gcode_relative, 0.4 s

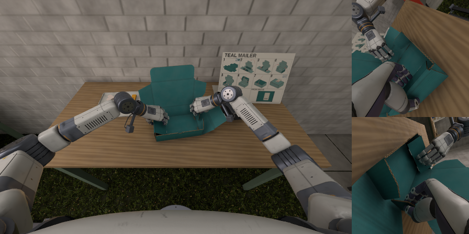R 606 -121 837, 45 8 -89, -18 98 0, 0, tips 17 40 123, 25 51 124, 5 54 126, -13 57 120, -27 51 109. L 531 96 835, 27 2 -96, -6 100 0, 46, tips 15 -18 124, 20 -81 124, 3 -78 124, -12 -76 122, -28 -78 109. Base. Head 0 50. Camera 127 0 1366, 64 0 -77, 0 -100 0

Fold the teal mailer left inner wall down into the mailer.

T1 G91 G1 X-25.3 Y5.8 Z-4.4 A0.6 B-2.0 C-5.8 S0.0
T2 G91 G1 X0.0 Y0.0 Z0.0 A0.0 B0.0 C0.0 S46.1
T2 M100 (index) -1.2 -0.9 1.2
